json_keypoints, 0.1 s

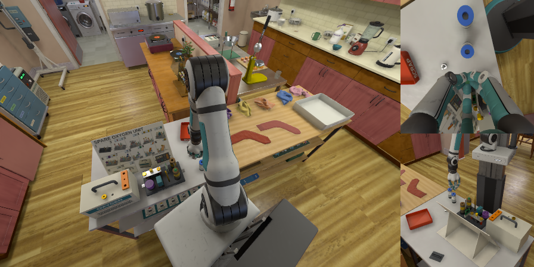R 414 -154 190, 0 1 -100, 3 100 1, 8, tips 0 -9 147, 10 -3 146, 8 11 147, -8 11 147, -12 -3 146. Base. Camera 2 138 1018, 50 -39 -77, -62 -79 0
{"arm": {"points": [413.9, -155.0, 309.9, 413.6, -168.4, 189.8, 414.4, -140.2, 190.0], "thumb": [0.0, -9.2, 147.3], "index": [9.9, -2.9, 146.4], "middle": [7.5, 10.5, 147.2], "ring": [-8.4, 11.3, 146.8], "little": [-11.6, -3.1, 146.3]}, "base": [0.0, 0.0, 0.000]}

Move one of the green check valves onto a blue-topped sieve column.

{"arm": {"points": [395.7, -179.4, 301.6, 395.0, -195.5, 181.6, 396.0, -163.3, 181.6], "thumb": [0.0, 11.3, 134.2], "index": [-15.1, 6.1, 126.9], "middle": [-11.0, -13.5, 125.7], "ring": [10.1, -11.7, 126.3], "little": [14.9, 4.9, 125.8]}}
